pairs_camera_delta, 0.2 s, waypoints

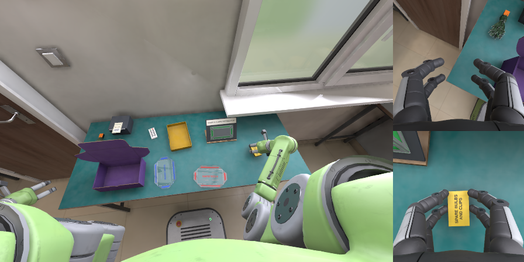R 364 101 870, -11 16 98, 97 -20 14, 35, tips 18 -26 147, 18 25 146, -18 29 148, -18 -29 148. L -673 260 607, -31 6 95, 84 -44 30, 55, tips 18 36 146, 18 -35 146, -18 -35 146, -18 35 146. Base. Camera 812, 0 -56 -83

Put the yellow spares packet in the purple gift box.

R: position x=+0 y=-13 z=-24 rotation rx=+0.0 ry=-0.1 rz=+0.0 grip=+1 thumb thumb_x=+0 thumb_y=+0 thumb_z=+0 index index_x=+0 index_y=+1 index_z=+0 middle middle_x=+0 middle_y=-5 middle_z=-2 ring ring_x=+0 ring_y=+6 ring_z=-1 | L: position x=+0 y=+0 z=+0 rotation rx=+0.1 ry=+0.0 rz=+0.0 grip=+1 thumb thumb_x=+0 thumb_y=+0 thumb_z=+0 index index_x=+0 index_y=+0 index_z=+0 middle middle_x=+0 middle_y=+0 middle_z=+0 ring ring_x=+0 ring_y=+0 ring_z=+0 | base forward=+0 left=+0 turn_left=+0.0
